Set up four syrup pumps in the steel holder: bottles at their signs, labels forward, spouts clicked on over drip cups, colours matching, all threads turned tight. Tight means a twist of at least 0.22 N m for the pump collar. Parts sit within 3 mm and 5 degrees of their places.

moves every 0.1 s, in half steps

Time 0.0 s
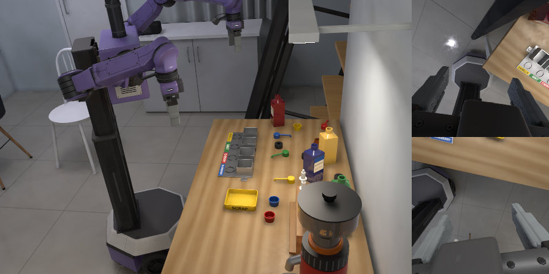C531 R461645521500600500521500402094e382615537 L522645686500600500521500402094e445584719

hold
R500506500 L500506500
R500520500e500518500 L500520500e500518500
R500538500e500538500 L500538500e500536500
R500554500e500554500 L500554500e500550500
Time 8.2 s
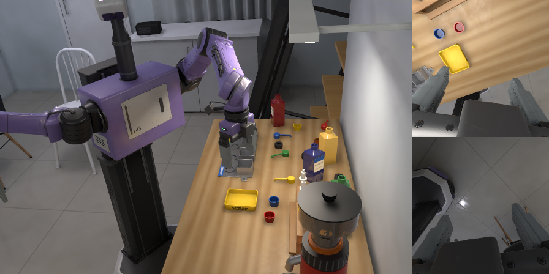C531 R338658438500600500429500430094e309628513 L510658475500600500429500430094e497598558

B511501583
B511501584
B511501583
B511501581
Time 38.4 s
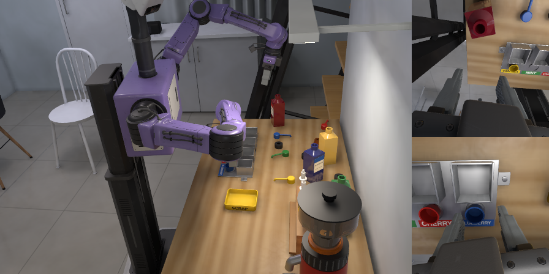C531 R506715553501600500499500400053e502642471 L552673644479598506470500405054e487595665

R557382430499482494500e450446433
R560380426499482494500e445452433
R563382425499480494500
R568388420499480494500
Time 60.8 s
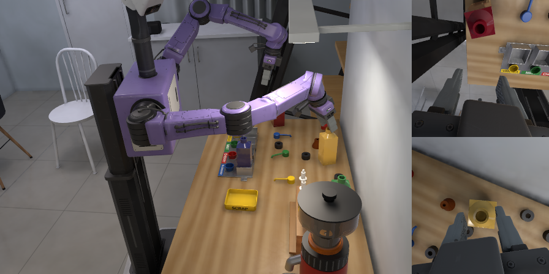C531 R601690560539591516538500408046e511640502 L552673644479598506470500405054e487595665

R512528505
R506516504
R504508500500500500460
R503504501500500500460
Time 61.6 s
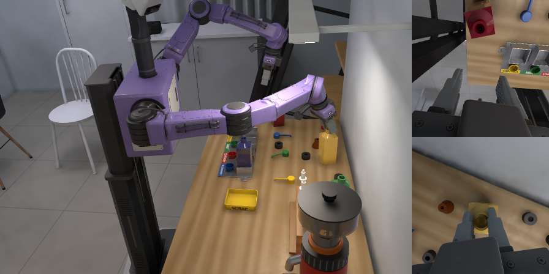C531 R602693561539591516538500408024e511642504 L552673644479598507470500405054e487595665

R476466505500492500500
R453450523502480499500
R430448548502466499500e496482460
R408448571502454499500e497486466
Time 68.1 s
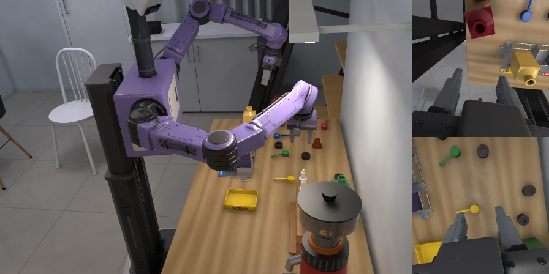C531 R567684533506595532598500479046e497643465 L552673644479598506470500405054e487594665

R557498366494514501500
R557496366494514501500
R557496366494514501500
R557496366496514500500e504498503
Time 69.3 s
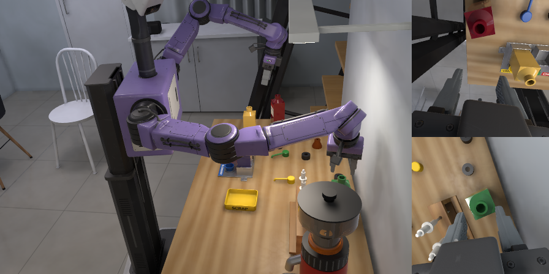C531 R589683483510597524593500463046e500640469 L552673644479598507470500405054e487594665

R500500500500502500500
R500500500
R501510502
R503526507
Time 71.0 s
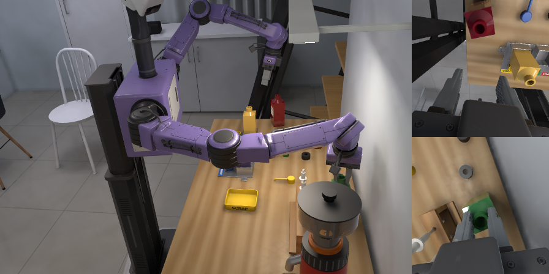C531 R590693486510597524592500462024e500645469 L552673644479598507470500405054e487595665

R466450563500526500500
R448452594500538500500e466484452
R435458614500548500500
R429464624500552500500
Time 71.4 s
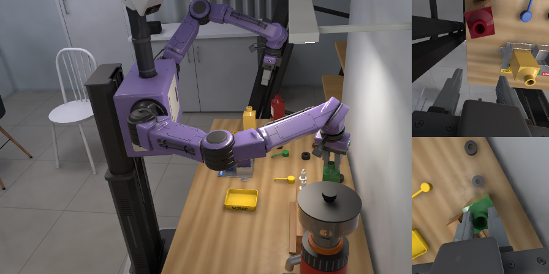C531 R583685498514597521584500445024e496642462 L552673644479598507470500405054e487594665

R427470629502554499500
R426474632502556499500e493470495
R424480632502556499500e503472507
R424484632503556501500e511468519
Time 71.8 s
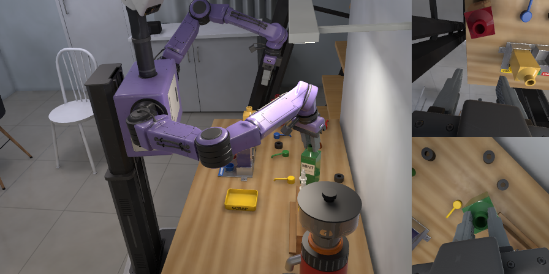C531 R572681519520597516563499423024e494637460 L552673644479598507470500405054e487595665

R424486632501556502500e520460532
R426490632500556500500e530458548
R425494630500556500500
R425496630500556500500
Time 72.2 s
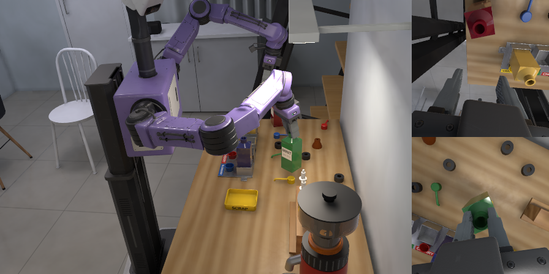C531 R560680540524597509537500407024e498631467 L552673644479598507470500405054e487594665

R425496630502556499500e535446585
R423496631502556499500e534442601
R423498629500556500500e529444610
R423498629500556500500e523442625
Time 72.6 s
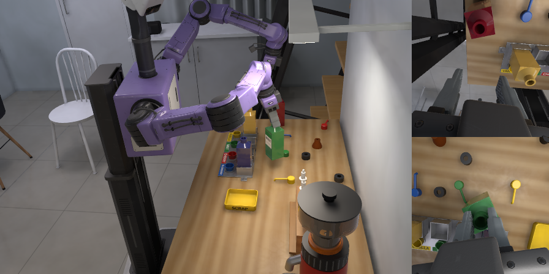C531 R548680561526597502507500400024e503622482 L552673644479598507470500405054e487595665

R424498628500556500500e514442633
R424496628502556499500e504446640
R424498628502554499500e492450644
R430498616501550497500e485464634
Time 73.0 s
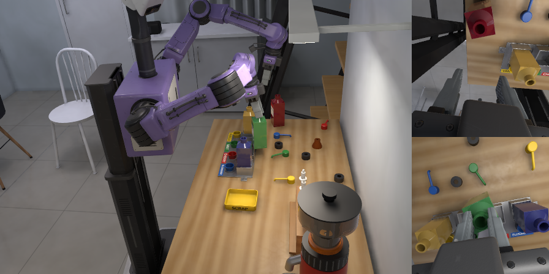C531 R537680579525597495480500402024e505613504 L552673644479598507470500405054e487594665

R440498596499542498500
R457498568500530500500
R476498538
hold
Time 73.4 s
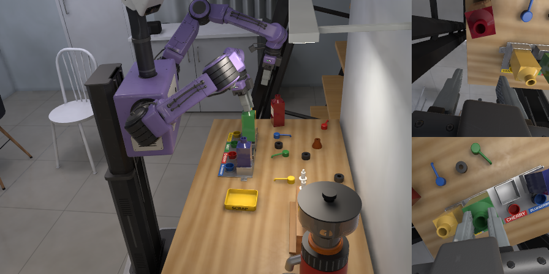C531 R528680595523597489458499409024e502609519 L552673644479598506470500405054e487595665

hold
hold
hold
R498502501
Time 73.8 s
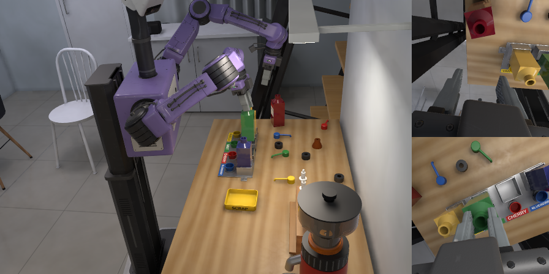C531 R527680595523597489457500410024e502609520 L552673644479598506470500405054e487595665

R498508501
R499516498
R499522498
R499526498
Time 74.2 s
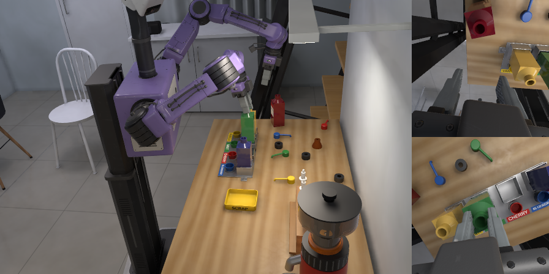C531 R527683595523597489457500410024e502610520 L552673644479598506470500405054e487595665

R498526501e508514503
R498518501
hold
R499502498
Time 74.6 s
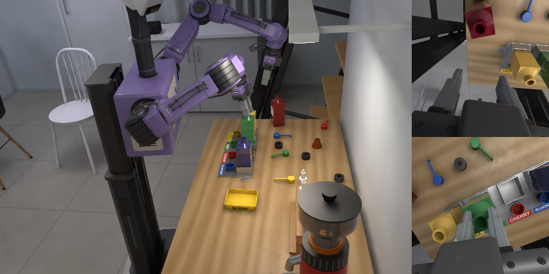C531 R527686595523597489457500410024e503612521 L552673644479598506470500405054e487594665

hold
hold
hold
R498508501
R498518501499500498500
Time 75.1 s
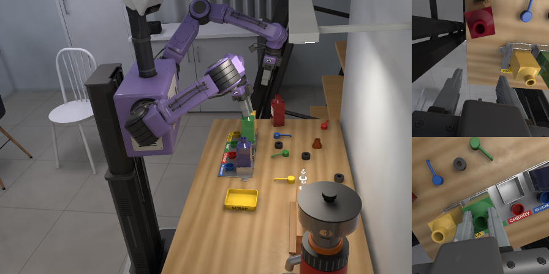C531 R527687595523597489457500410024e503612521 L552673644479598506470500405054e487594665

R497526499
R497524499
R499520498
R500516500500500500522
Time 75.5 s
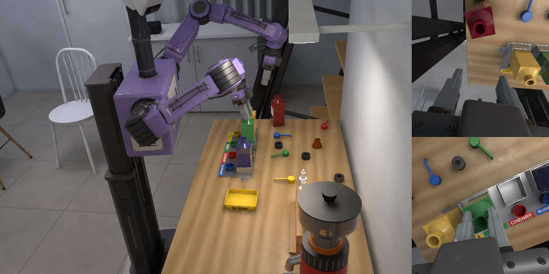C531 R527691595524596488457500410024e503613522 L552673644479598506470500405054e487594665

hold
hold
hold
R499498498 L502500499500500500497
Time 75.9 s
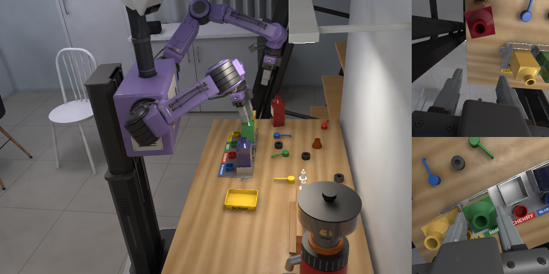C531 R527692595524596489457500410046e504614522 L552673644479598506470500405054e487594665

R502480495500498500500e501498488 L513504498500498496500
R506462486500496500500 L528510498497494490497
R523456460501486502500 L546518498497490484500
R542458431502476504500e509498413 L558526496494486478500
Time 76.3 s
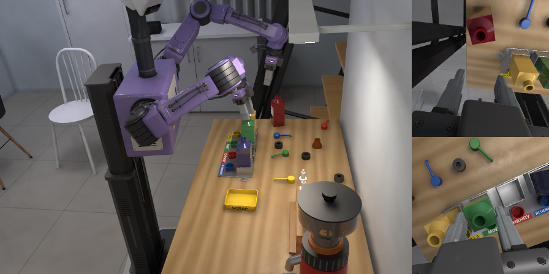C531 R528688593524596489459500409046e504613519 L555674644483598505472500404048e488595664

R559466402503466505500e512512383 L560534495493484477500
R569470386503460505500e508524369 L556536495493484477500
R573474376501458506500e500530367 L538538497494486478500
R572474374500456504500e492536373 L523534498496490482497
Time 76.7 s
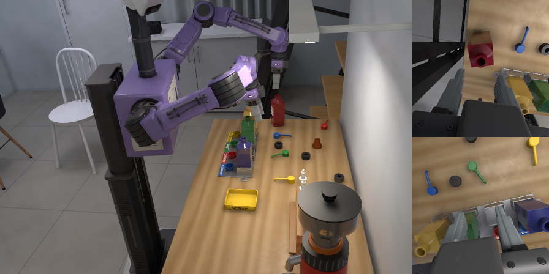C531 R539682577523597496479501402046e505615499 L564680643495600501481500402048e490598665

R572474374498456505500e485538383 L511524499498494487497
R574476373498456505500e481542393
R574476373498456505500
R576476372499456507500
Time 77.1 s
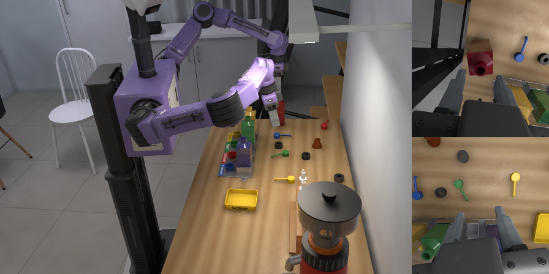C531 R551678557520598501503500400046e503622481 L565683643500600500483500401045e490599666

R574476373498456505500e475534430
R570476379498456505500e480534445
R559480393498462505500
R547484415499470503500
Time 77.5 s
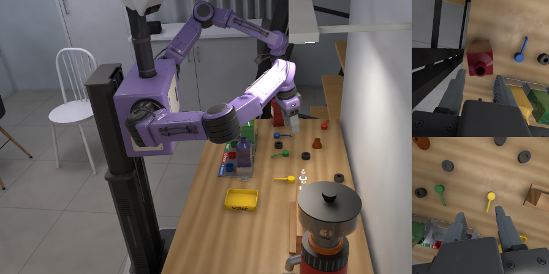C531 R562674537516599505527500404046e499627471 L565683643500600500483500401045e490599666

R529490446
R514494473498490501500
hold
hold
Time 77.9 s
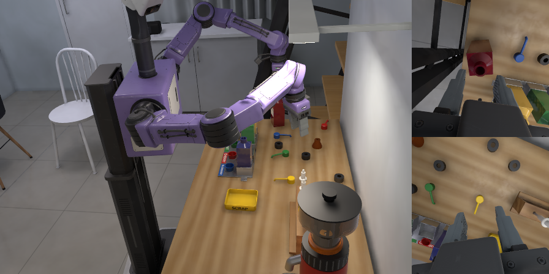C531 R566673531515599506535500406046e498628469 L565683643500600500483500401045e490599666

hold
hold
L498518501
R500500500 L498538501
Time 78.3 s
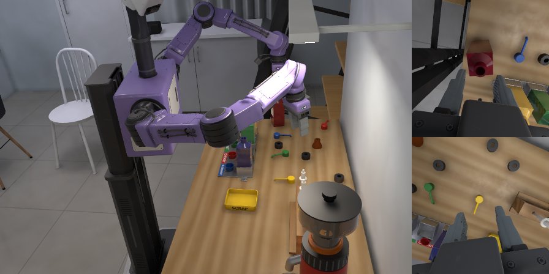C531 R566673530515599505535500406046e498628469 L565684643500600500483500401045e490599666

L498554501
L500554500
L500546500
L500532500
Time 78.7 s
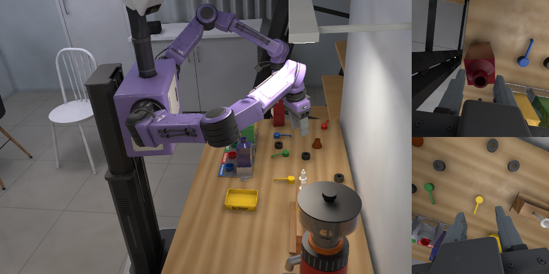C531 R566673531515599505535500406046e498628469 L565692643500600500483500401045e493601666

L498518501
L498510501
L500504500
Le501506506
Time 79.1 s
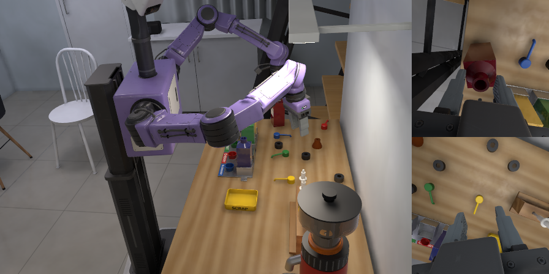C531 R566673531515599505535500406046e498628469 L565694643500600500483500401045e493602666

hold
L500500500500498500460
L498500501500498500460
L500500500500500500470
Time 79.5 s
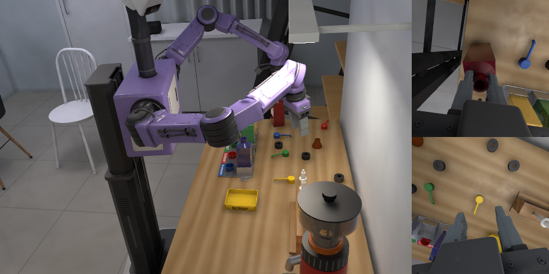C531 R566673531515599505535500406046e498628469 L565694643500600500484500401024e493603667

hold
L499486498
L495462494
L489430481500502500500
L478402464499506498500
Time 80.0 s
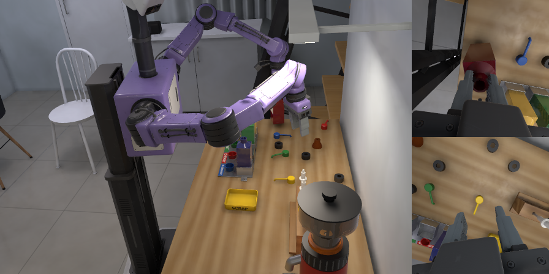C531 R566673531515599505535500406046e498628469 L564688642500600500483500401024e492601666

L467384450500508500500
L462376441500508500500e454450487
L457376434500510500500
L454382429500510500500
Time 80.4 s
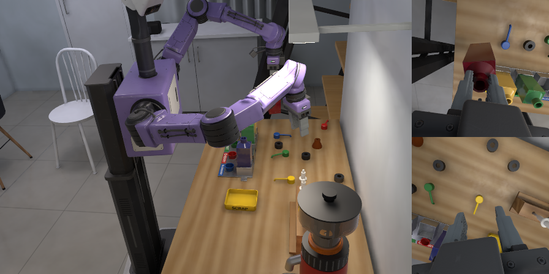C531 R566673531515599505535500406046e498628469 L559670633500600500478500402024e485593664

L448392421500510500500
L442404408500510500500
L437420397499510498500e461460466
L431436389499510498500e466464463
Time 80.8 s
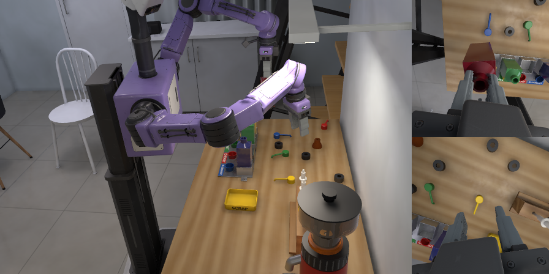C531 R566673531515599505535500406046e498628469 L550655618500600500473500404024e478585659

L426454385500510500500e471466459
L424468381500508500500e475468454
L423484379500508500500e487478460
L423494378500510500500e506494475
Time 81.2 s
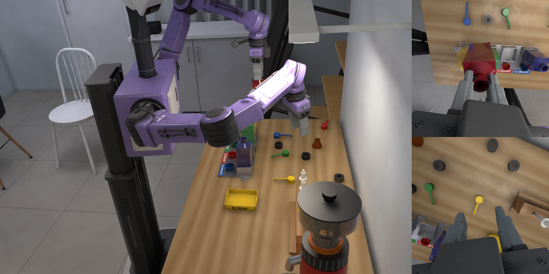C531 R566673531515599505535500406046e498628469 L538650599500600500468500405024e474580652

L423508379500510500500e517502476
L423520382500510500500e521500465
L430544394498510501500e520498455
L440570409498510501500e525500450
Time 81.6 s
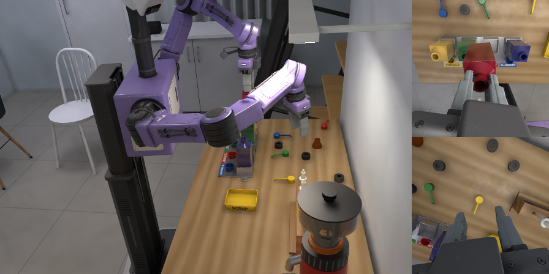C531 R566673531515599505535500406046e498628469 L527655581500600500463500407024e477580647

L457598434498510501500e534508455
L474618461500508500500e542516462
L488620484500508500500
L496606495500508500500
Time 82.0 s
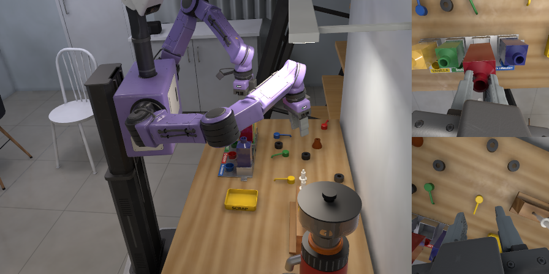C531 R566673531515599505535500406046e498628469 L523673575501600500459501409024e482582640

L497576499
L498544501
hold
hold
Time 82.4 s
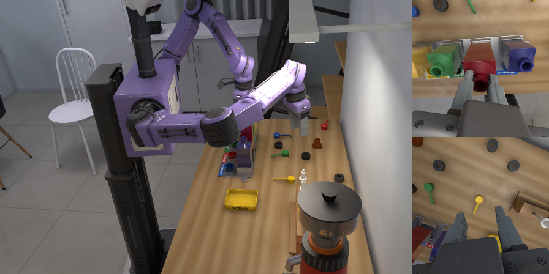C531 R566673530515599505535500406046e498628469 L522680575501600500457500410024e486584638

hold
hold
L497506499
L496514497
L496520497
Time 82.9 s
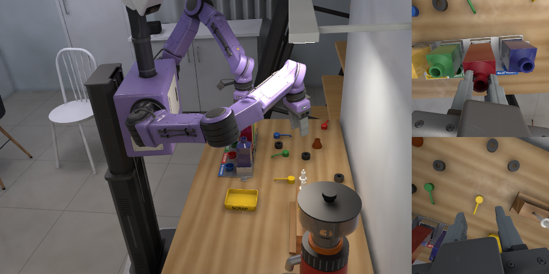C531 R566673531515599505535500406046e498628469 L522682575501600500457500410024e486584638

L499524498
L500526500
L498526501
L498518501
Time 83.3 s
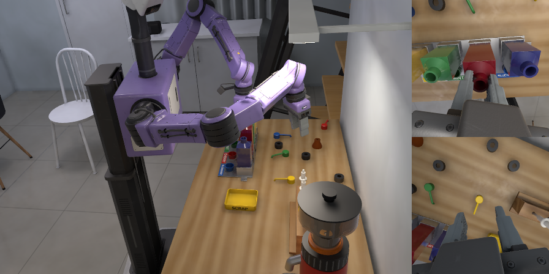C531 R566673531515599505535500406046e498628469 L522685574501600500457500410024e488585636

hold
hold
hold
hold
L500508500498502501500
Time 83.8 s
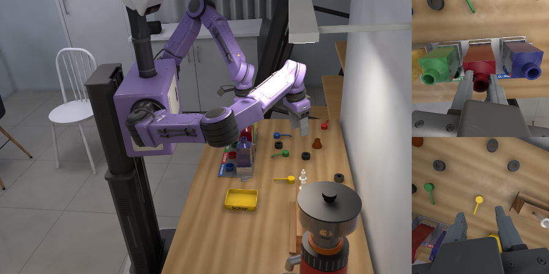C531 R566673531515599505535500406046e498628469 L522687574500600500457500410024e488585635

L500520500
L500526500
L500526500501502502500
L500520500
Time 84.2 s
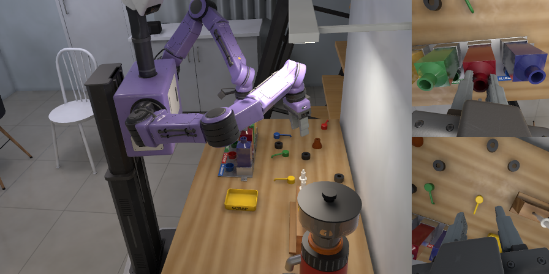C531 R566673531515599505535500406046e498628469 L522691574500600500456500410024e490586634

L500516500500500500522
hold
hold
hold
